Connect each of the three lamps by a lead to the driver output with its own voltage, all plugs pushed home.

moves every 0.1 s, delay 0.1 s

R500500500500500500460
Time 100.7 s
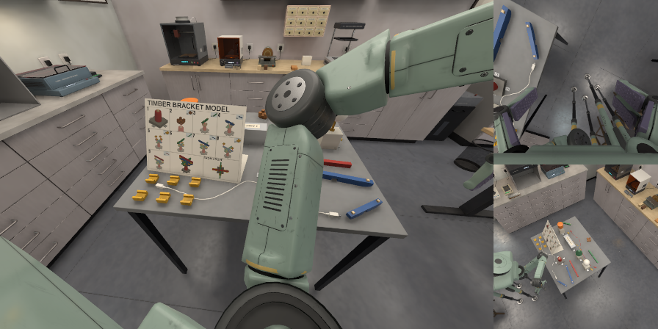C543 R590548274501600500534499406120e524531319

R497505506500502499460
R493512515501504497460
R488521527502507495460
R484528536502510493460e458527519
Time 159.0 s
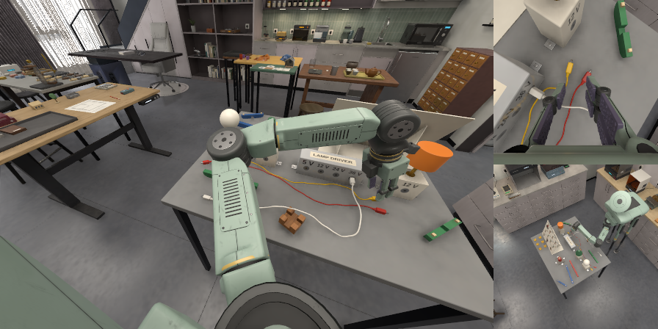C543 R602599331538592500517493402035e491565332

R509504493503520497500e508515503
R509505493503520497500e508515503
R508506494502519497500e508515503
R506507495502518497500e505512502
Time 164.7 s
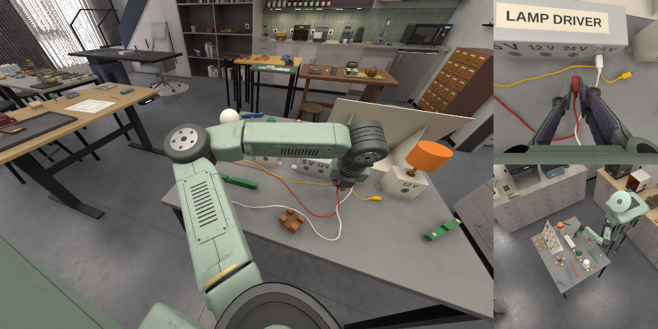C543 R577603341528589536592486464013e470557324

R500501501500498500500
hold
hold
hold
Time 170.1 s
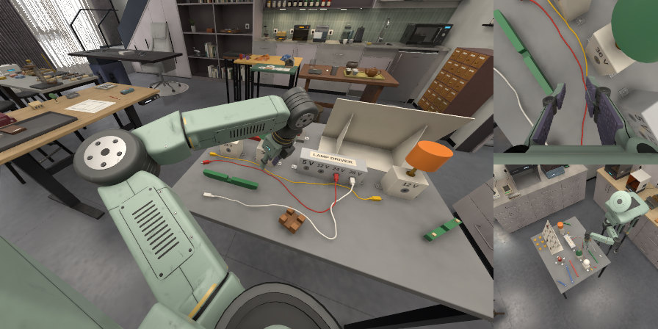C543 R517597360483593532577492563035e446549303

R458501514498480499500
R458501515498480499500
R458501516498479500500
R459501516498479500500
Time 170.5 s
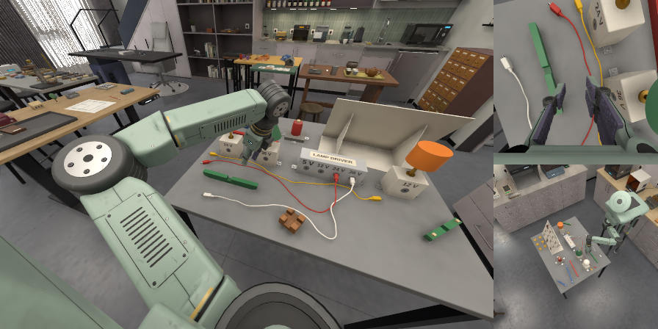C543 R500597365476595522556494583035e442549298

R460502516498480499500
R459503516498480499500
R460504517498480499500e499506502
R461504517499480499500e500508504
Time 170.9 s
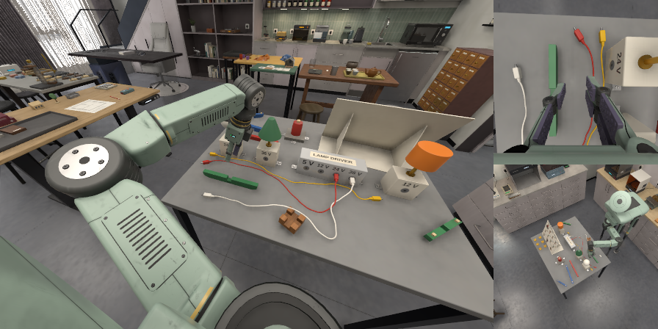C543 R483598372473596511529497596035e441549297

R461506519499480498500
R463508519499480498500
R468510519499481499500
R473511518499483499500
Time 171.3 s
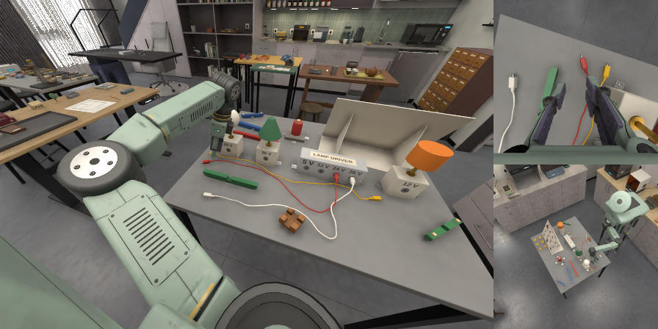C543 R467600379474597501501499600035e442552299

R482510514500488499500
R490508510501492500500
R496504505
hold
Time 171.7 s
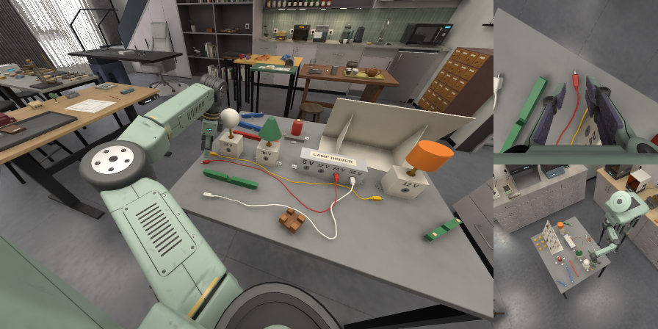C543 R459604385476597495482500598035e444555303

R500500500500500500500
hold
hold
hold
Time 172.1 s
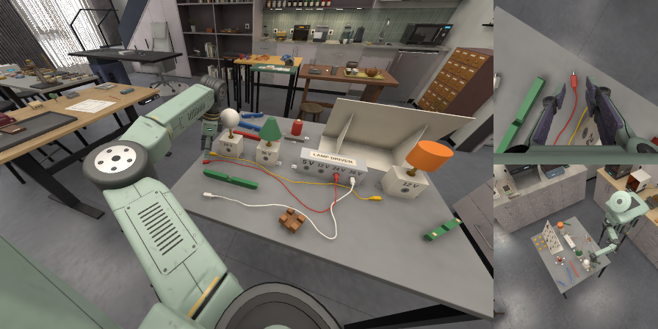C543 R459604386476597495481500598035e444555304

R501508499500498500487
R501517498500496500500
R501523498500496500500
R500522499500497500500
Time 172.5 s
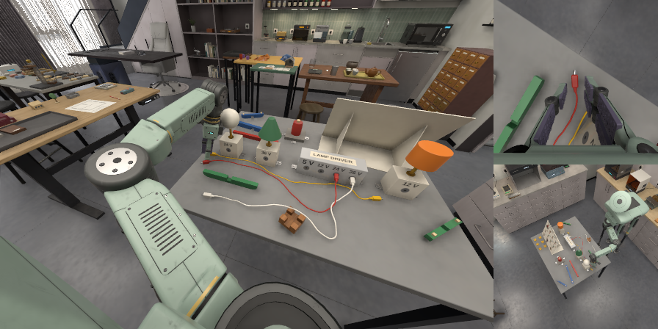C543 R459608385476597494477500597026e444557304

R500518499
R500512500
R500507500
hold
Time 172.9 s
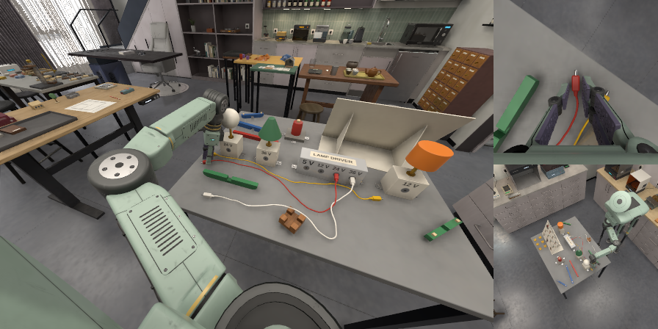C543 R459615385476597494476500597022e443560304

hold
R500500500500500500478
hold
hold
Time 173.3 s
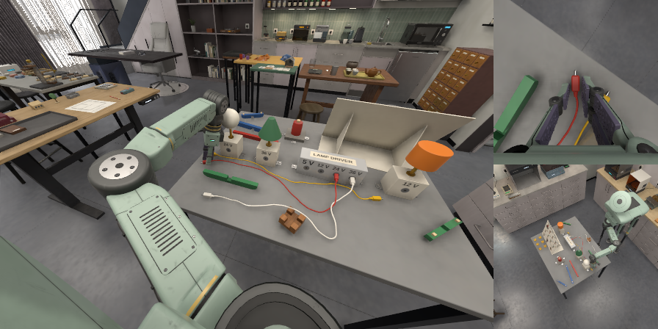C543 R459615385476597494476500597018e443560304

hold
hold
hold
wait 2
R500495500
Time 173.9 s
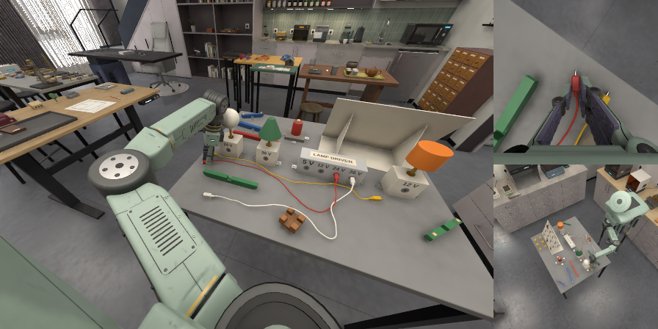C543 R459615385476597494476500597013e443560304

R500489499500501500500
R499482495499505500500
R497480491498510500500
R495480486497516499500
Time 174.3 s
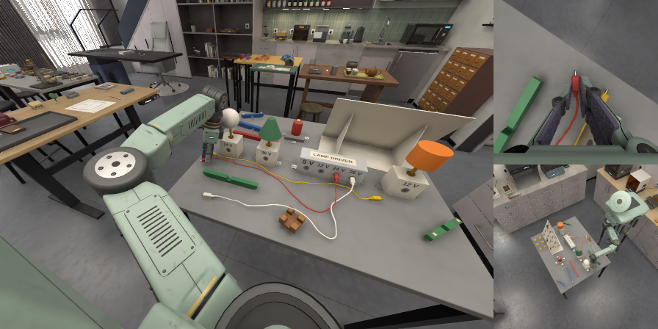C543 R459610384475597494480501598013e443558303

R494483483496519499500
R494484482495520500500
R495484482495519501500
R496485481495519501500
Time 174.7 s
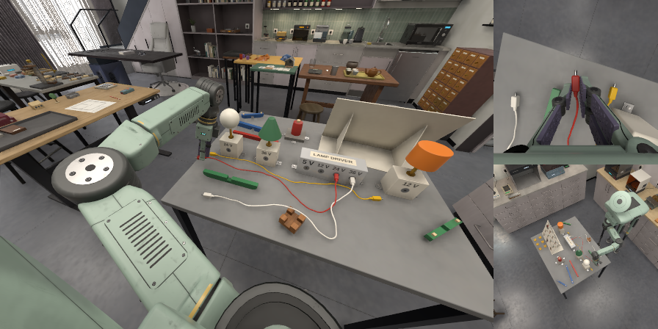C543 R456603377474597496506506600013e439554297

R496485481496520500500
R496485480496521501500
R496486480495520501500
R498486480495520502500
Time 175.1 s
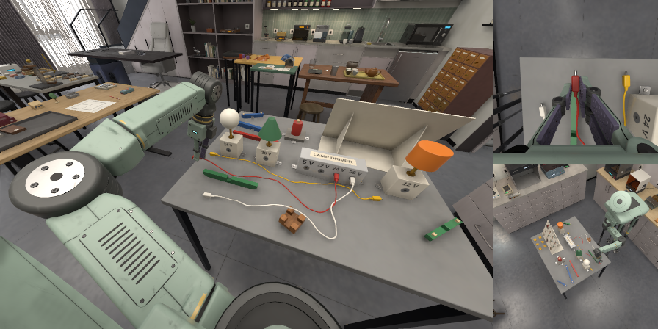C543 R455597369472596498534512593013e435551290

R498486480496520502500
R500486480496520502500
R500487479496520502500e492497482
R503488479496520502500
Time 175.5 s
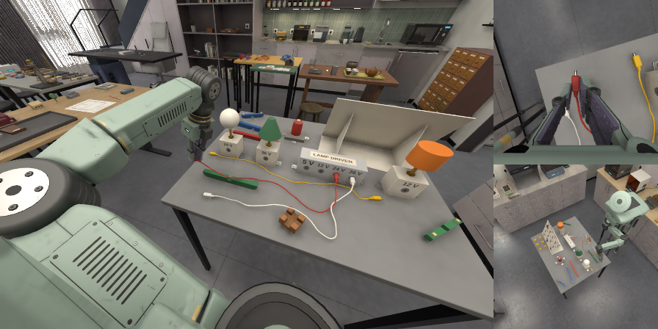C543 R454591361469595501559518579013e432547282

R505490480497519503500
R510494483497520503500
R514499487497520503500
R517505495497520503500
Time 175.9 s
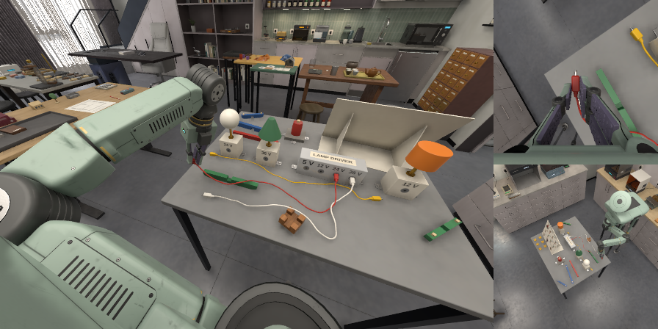C543 R457588353466594507578524558013e430546275

R518509504497520503500
R517512511498519504500
R515513514498520504500
R513513516499520504500
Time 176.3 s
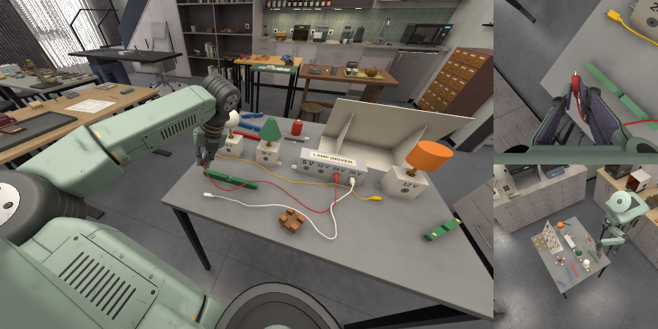C543 R464592355464592513589530534013e430547277

R511513517499520503500
R511513519500520503500
R510513519500520504500
R510513519501520504500
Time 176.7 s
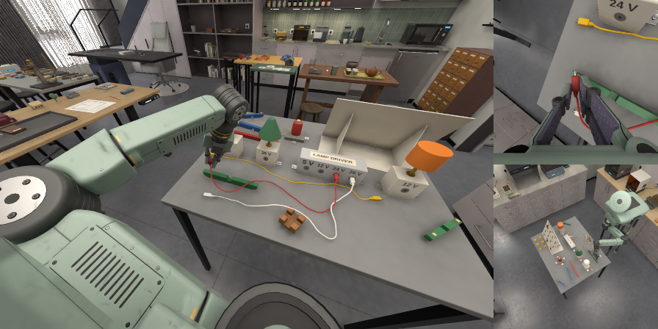C543 R469597362464591522593535507013e431550281

R509513520501520504500
R508512520501520504500
R508511519501519504500
R506509515501515503500
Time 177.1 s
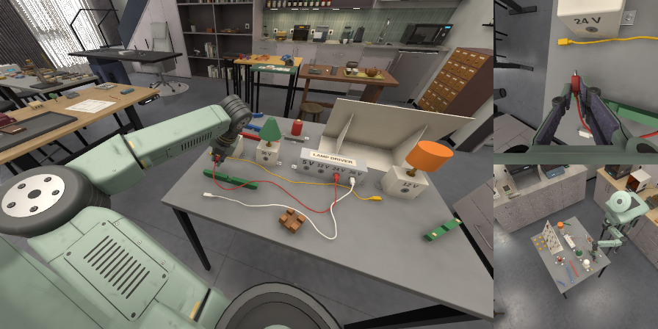C543 R473602370466588532589541481013e432553285

R504506511501511502500
R502503505
R501501501500502500500
hold
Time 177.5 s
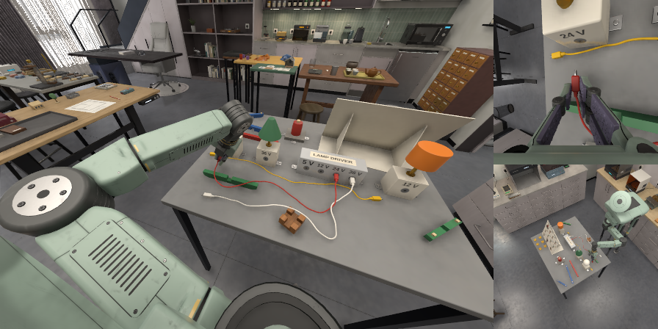C543 R474605374469587537585543470013e431555286

hold
hold
R501501503
R503502506
R505503512501500500500
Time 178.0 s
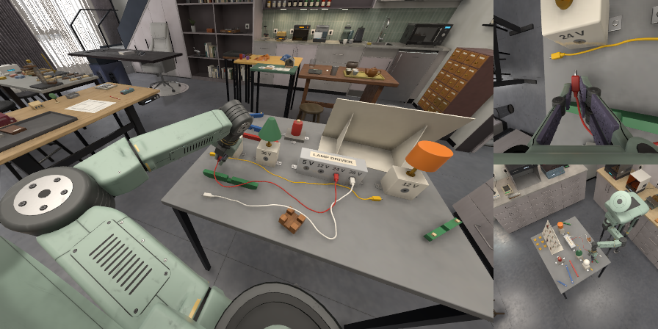C543 R474605375469587537585543470013e432555286

R506504516
R508505518501501499500
R508505518
R507504515501501500500
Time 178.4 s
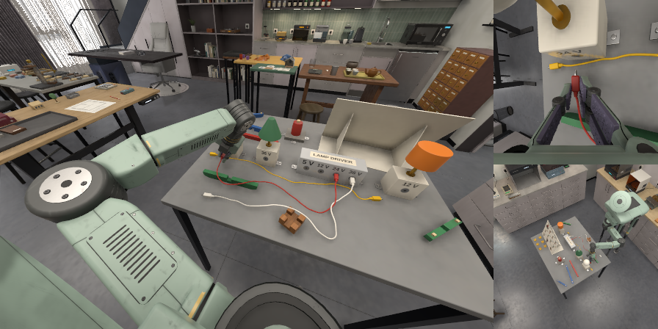C543 R477607381470587538585543469013e434556291

R505502512
R504501510501500500500
R503500509
R503500510
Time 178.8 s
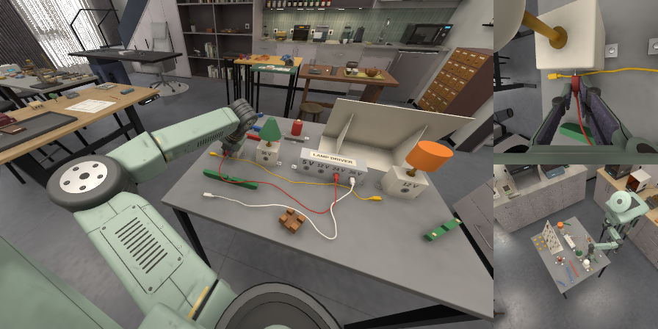C543 R479608386470587539585543470013e437557295

R504500511
R504500510
R503500508
R503500508
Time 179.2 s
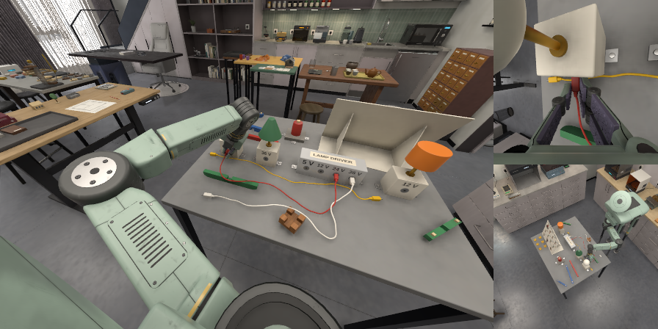C542 R480608389469587537585543469013e439557298

hold
hold
R502500506
R502500504
R501500502
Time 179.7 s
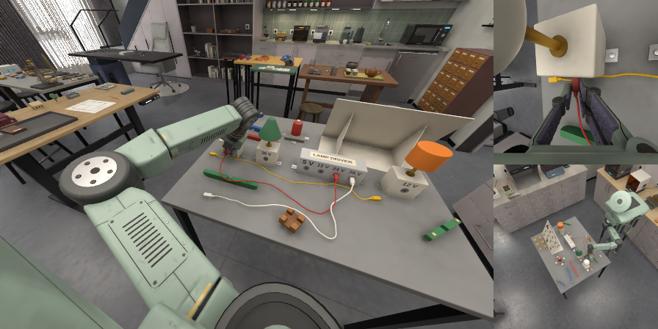C542 R480608388469587537585543469013e439557298

R501500501502501499511
R501500501
hold
hold
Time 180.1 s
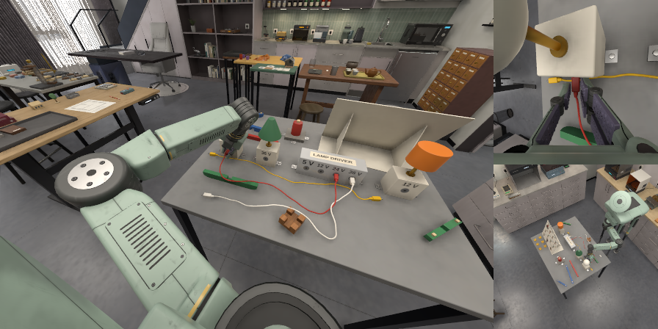C543 R480608388470587539585543469020e438557297

hold
hold
R501497497500500500511
R502492493500499500500
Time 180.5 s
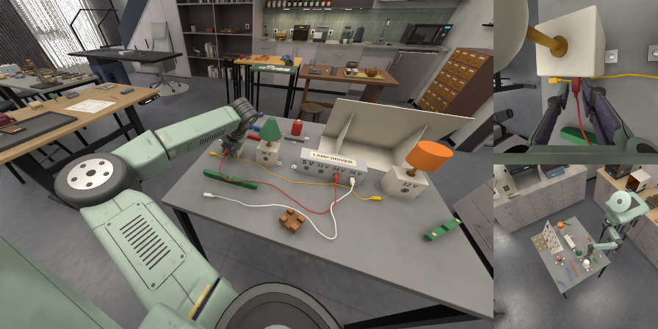C543 R480608388470587539585543469024e438557297

R501487487500496499500e498496495
R500485484500492497500
R498486482500487496500
R495489481501482495500
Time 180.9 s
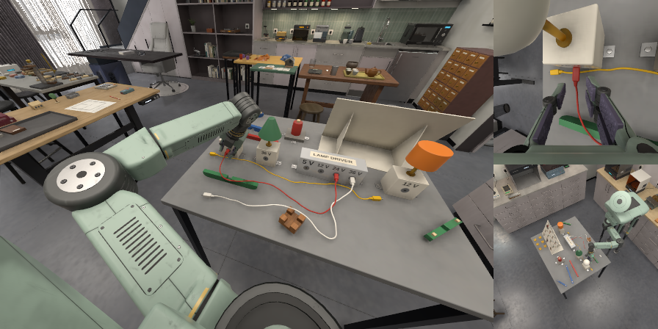C543 R480602383469588537588541476035e437555295

R495492480501480495500
R495494480501480495500
R495495480501480495500
R494496480502480494500
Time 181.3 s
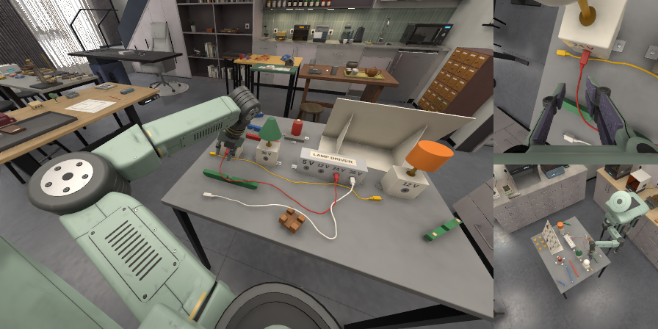C543 R478599375466589530594535502035e436553292

R494497480503480495500
R495497480503480495500
R495498480503480496500
R495498480503481496500
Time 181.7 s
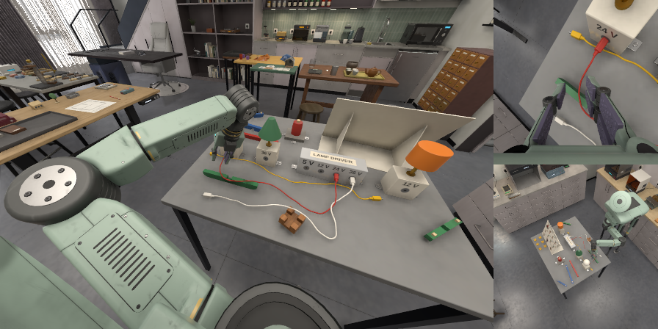C543 R476598367466591524592527530035e434552289

R494498480503480496500
R495499480504480496500
R495500480504480496500
R495500480504481497500e496492486
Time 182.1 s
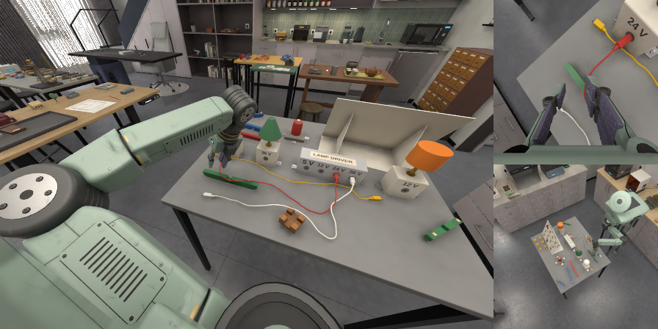C543 R474597358465591520581520556035e432551284

R495500480504480497500e498483483
R495501479505480498500
R495502480505480498500
R495504480505480498500
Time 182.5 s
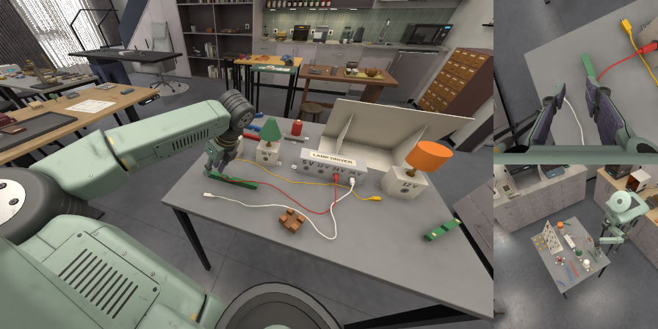C543 R472598350463592516563512577035e430547278

R495505481505480499500
R495506482505480500500
R496509484505481500500
R496511486505482500500
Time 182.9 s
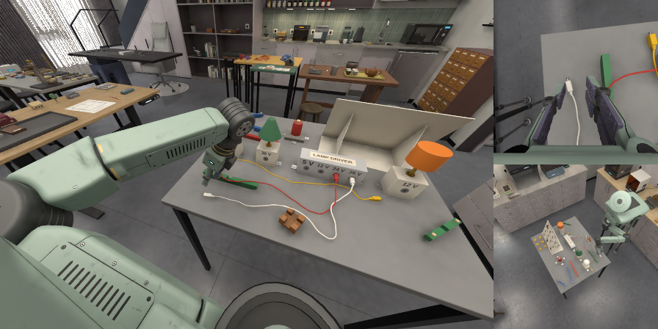C543 R470600342460591512539505592035e429546273

R497510491504486500500
R499508495502490500500
R500504498501495500500
hold
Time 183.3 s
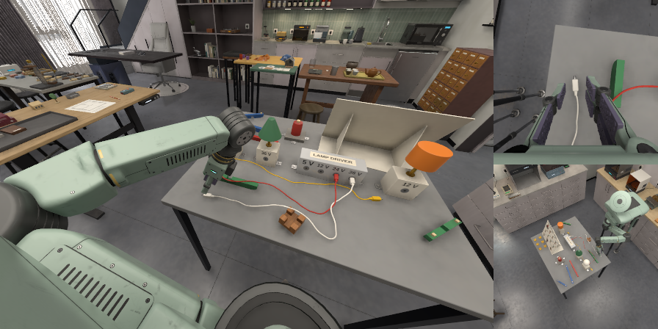C543 R469604339458590509522500598035e429546271

R500500500
hold
hold
R500509500500499500491
R500518501500498500500
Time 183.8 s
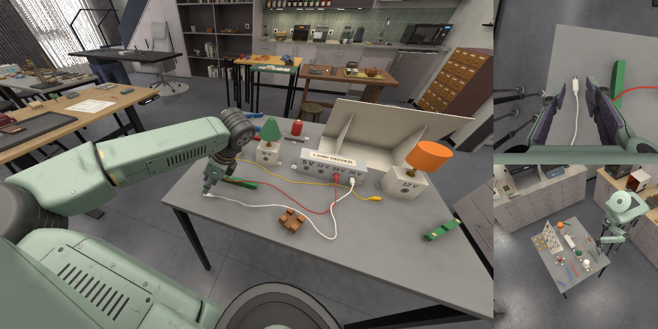C543 R469604339458590509521500598035e429546271

R501523501500498500500
R501522501500498499500
R500517500
R500512500
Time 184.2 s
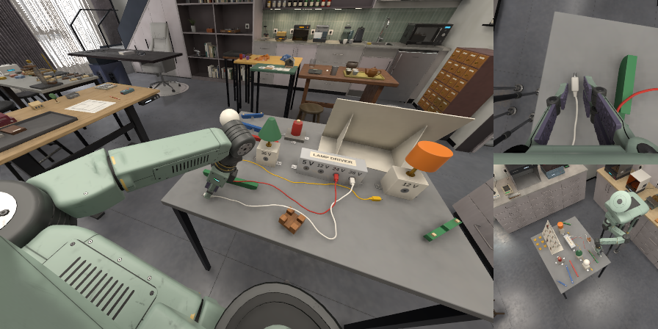C543 R469613339458591508518500598026e428549274

R500507500
hold
R500501500
R500501500499500500474
hold
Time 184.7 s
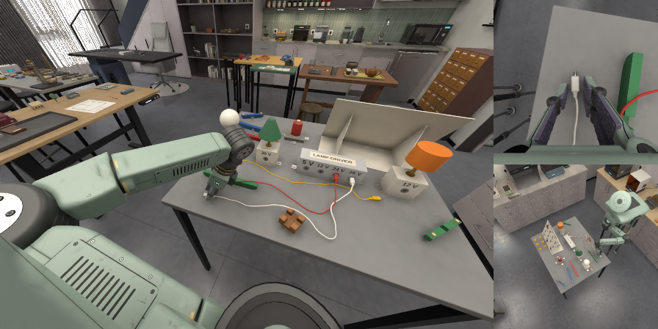C543 R469615339459591508518499598026e428550274

hold
hold
hold
hold
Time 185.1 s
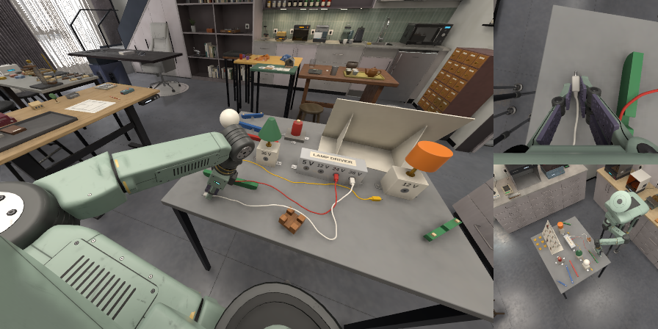C543 R469615339459591507518500598014e428550274

hold
hold
R500496500
R500490500500501500500
R501482501500505501500
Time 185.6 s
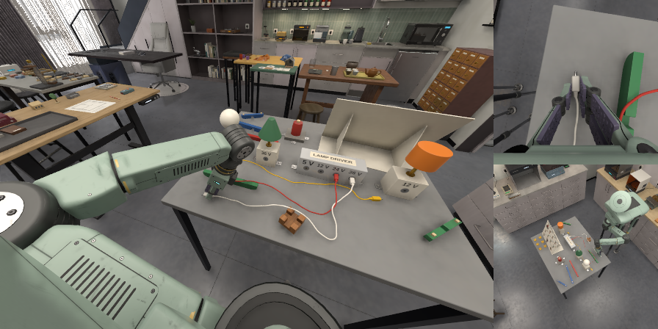C543 R469615339459591507518500598013e428550274

R503477501499510501500
R507477503499515501500
R510480505498518500500
R514483506498520500500
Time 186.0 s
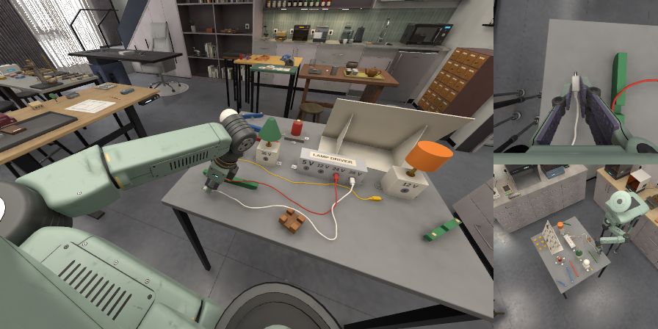C543 R471606340459590512530501595013e429547272

R517486507498520501500
R519489508499520501500
R520491509499521501500
R521493509498521501500
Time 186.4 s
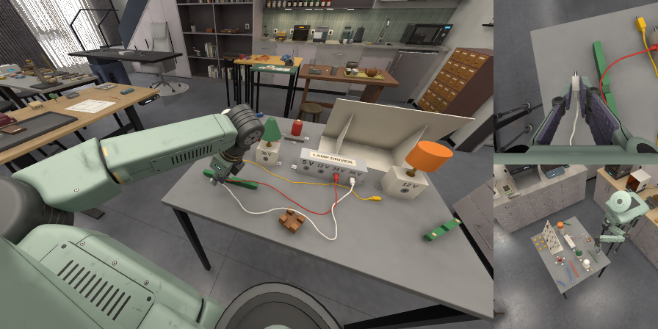C543 R477600343463590520555504583013e430546273

R522494509498520501500
R522496510499520501500
R522497510499521501500
R522498510499521502500
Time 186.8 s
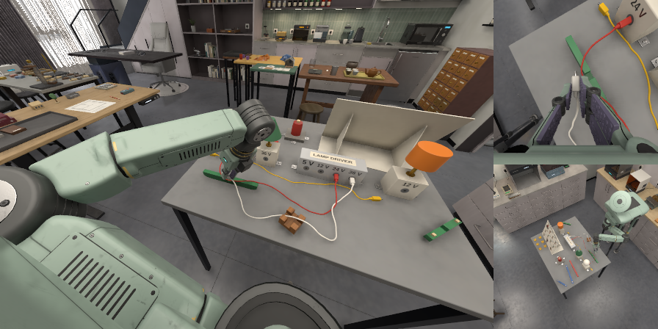C543 R486598346468590529577507563013e431546278

R522498510499521502500e503507513
R522500511500520501500
R522501511500521501500
R522502511500521502500
